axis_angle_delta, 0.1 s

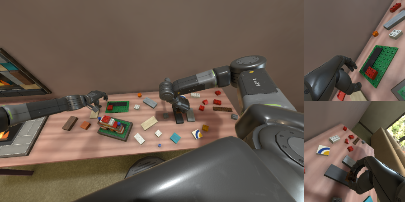R 337 -308 82, 1 0 -100, -32 -95 -1, 26, tips 15 25 124, 24 66 125, 6 67 125, -10 43 56, -22 42 51. L 571 141 64, 19 -2 -98, -73 67 -16, 43, tips 14 -18 124, 24 -75 125, 7 -76 126, -10 -40 65, -22 -39 59. Base. Head -20 54. Camera 62 -26 663, 55 -20 -81, -34 -94 0

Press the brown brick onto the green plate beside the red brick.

right position: 2.2 4.3 0.0; rotation: -0.01 0.02 1.00 10.0; gripper: 1.1; thumb: 0.2 2.0 -0.6; index: -0.1 -1.1 -0.3; middle: 0.0 -0.9 -0.3; ring: 0.0 -0.1 0.1; little: 0.1 0.0 0.0
left position: 0.8 1.1 0.3; rotation: 0.18 -0.38 -0.91 9.9; thumb: 0.0 0.1 0.0; index: 0.0 0.0 0.0; middle: 0.0 0.0 0.0; ring: 0.0 0.0 0.0; little: 0.1 0.0 0.1
base: 0.0 0.0 0.0
